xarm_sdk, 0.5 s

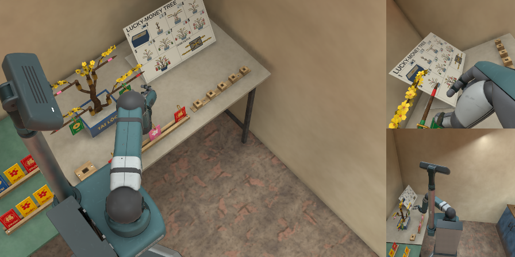R 459 544 218, -1 93 -36, 98 -5 -17, 21, tips 15 21 124, 16 71 125, 7 43 72. Base. Camera -144 -592 2172, 30 38 -88, 78 -63 -1
arm.set_servo_cartesian([459.4, 543.9, 218.0, -155.0, -66.9, 63.7])
arm.set_gripper_position(185)
arm.move_thumb(15.0, 21.5, 124.2)
arm.move_index(15.6, 71.4, 125.2)
arm.move_middle(6.6, 43.4, 71.9)
base.move(0.0, 0.0, 0.0)

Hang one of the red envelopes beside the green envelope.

arm.set_servo_cartesian([529.1, 435.5, 176.9, -174.9, -57.1, 76.1])
arm.move_thumb(14.8, 21.8, 124.3)
arm.move_index(15.7, 72.0, 125.0)
arm.move_middle(6.6, 43.4, 73.9)
